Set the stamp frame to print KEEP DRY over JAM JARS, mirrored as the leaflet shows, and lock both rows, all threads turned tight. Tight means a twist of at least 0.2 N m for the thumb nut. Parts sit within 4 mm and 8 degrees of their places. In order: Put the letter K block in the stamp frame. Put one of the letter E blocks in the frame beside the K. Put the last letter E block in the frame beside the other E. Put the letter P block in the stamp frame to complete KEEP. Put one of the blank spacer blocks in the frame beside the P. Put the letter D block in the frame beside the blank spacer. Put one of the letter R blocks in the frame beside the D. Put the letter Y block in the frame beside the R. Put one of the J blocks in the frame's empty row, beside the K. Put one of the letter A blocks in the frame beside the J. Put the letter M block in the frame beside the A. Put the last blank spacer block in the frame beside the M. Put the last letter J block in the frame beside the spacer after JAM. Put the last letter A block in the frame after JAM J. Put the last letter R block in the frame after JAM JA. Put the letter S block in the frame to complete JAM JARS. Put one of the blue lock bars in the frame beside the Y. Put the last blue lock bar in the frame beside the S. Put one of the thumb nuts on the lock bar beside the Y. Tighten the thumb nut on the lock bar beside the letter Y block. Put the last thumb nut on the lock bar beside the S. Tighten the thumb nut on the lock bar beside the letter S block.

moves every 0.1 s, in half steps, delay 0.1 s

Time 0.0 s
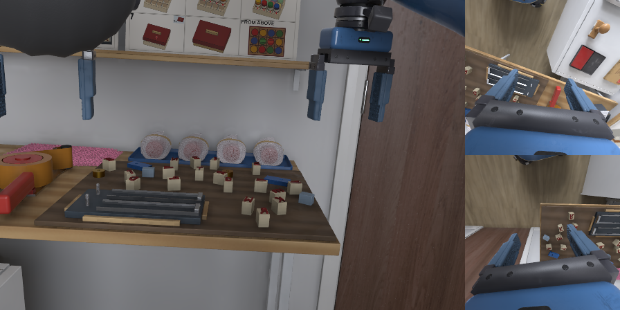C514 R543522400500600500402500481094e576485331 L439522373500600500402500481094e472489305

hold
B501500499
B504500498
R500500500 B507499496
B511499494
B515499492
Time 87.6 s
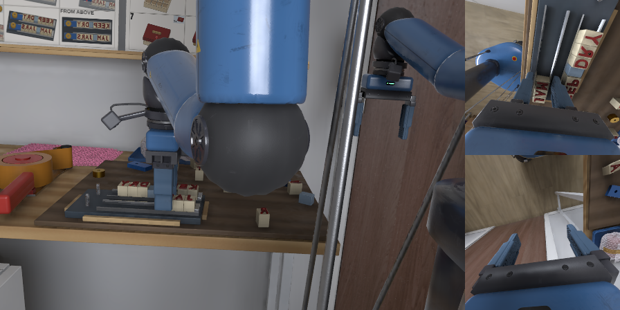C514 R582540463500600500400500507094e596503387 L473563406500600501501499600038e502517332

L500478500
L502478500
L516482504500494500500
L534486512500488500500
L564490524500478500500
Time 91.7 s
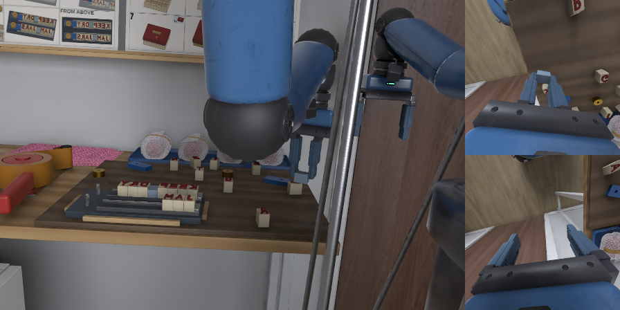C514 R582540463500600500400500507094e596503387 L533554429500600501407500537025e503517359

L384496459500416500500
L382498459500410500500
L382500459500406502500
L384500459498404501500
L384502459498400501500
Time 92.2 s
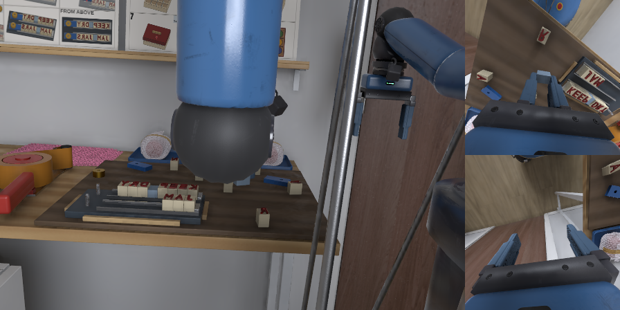C514 R582540462500600500400500507094e595503387 L501554418501600501411501455025e496518343

L384504459500398502500
L384504459500396502500
L388504460500400502500
L414504471500424502500
L449502481500454502500
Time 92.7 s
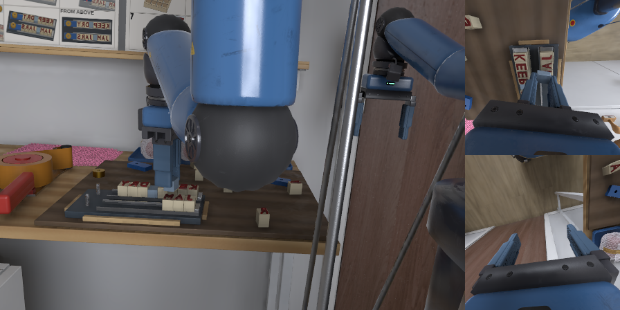C514 R582540463500600500400500507094e596503387 L471555408501600501484501401025e500517336

L475500492500478502500
hold
hold
hold
L502520500
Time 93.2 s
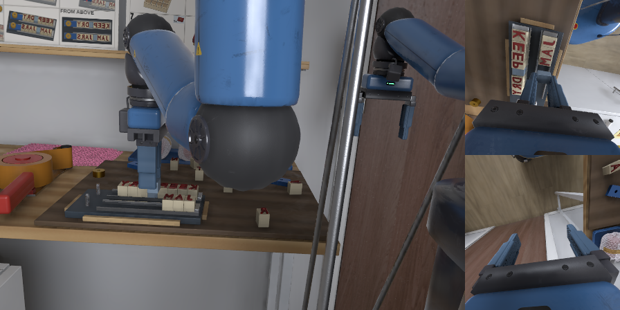C514 R582540463500600500400500507094e596503387 L466555406500600501499501400025e501517337

L502538500
L504536501
L506528499
L508518500
L508508500
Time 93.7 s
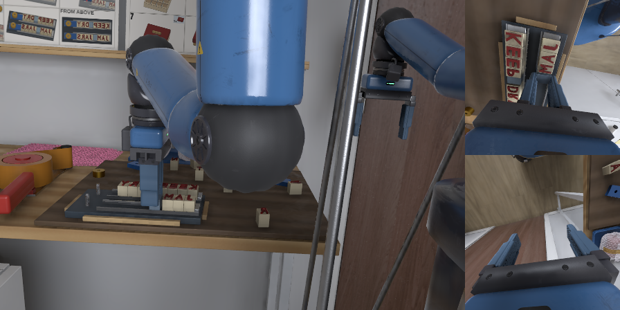C514 R582540463500600500400500507094e595503387 L467563406500600500498500400025e502517335

hold
L502500499500500500513
L502502500
hold
hold
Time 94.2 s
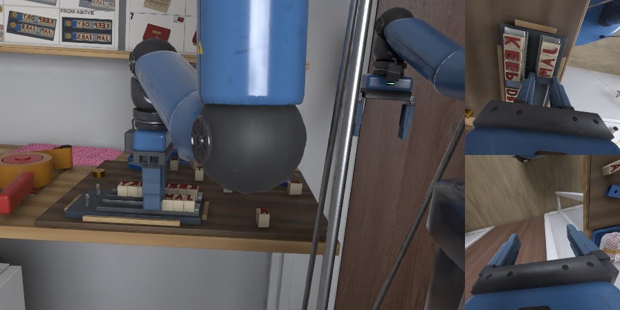C514 R582540463500600500400500507094e595503387 L468564406500600501498501400038e502517334

hold
hold
L500490498
L500480498
L500476500
L501476504500500500503
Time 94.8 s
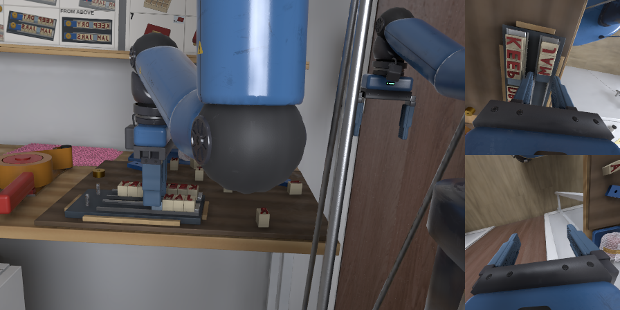C514 R582540463500600500400500507094e596503387 L468561406500600501498501400038e502517334

L506480516500504500500
L512486536500508500500
L522490571500514500500
L533492603500518500500
L540496617500518500500
